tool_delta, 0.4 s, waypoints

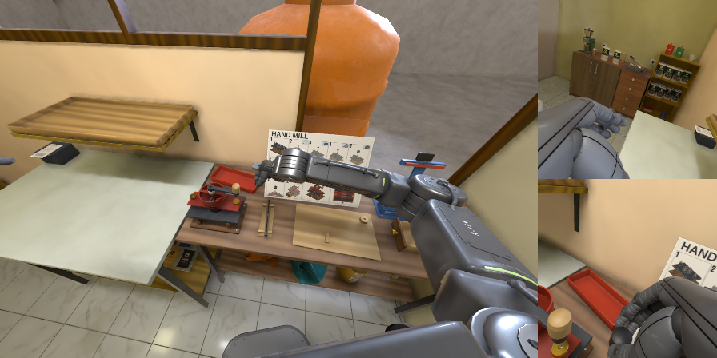R -34 432 409, -46 89 -1, -1 1 100, 15, tips 12 24 105, 20 52 105, 5 52 106, -8 36 48, -18 34 44. L -467 186 198, -37 56 74, 90 0 44, 81, tips 13 10 103, 18 -89 104, 3 -89 105, -11 -90 102, -24 -88 86. Base. Head -9 46. Camera 667, 0 72 70, 100 0 0

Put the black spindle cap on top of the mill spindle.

R641515507516501469485t501510498i500495499m500494498r500500500l501500501 L500499500500500500500 B500500500
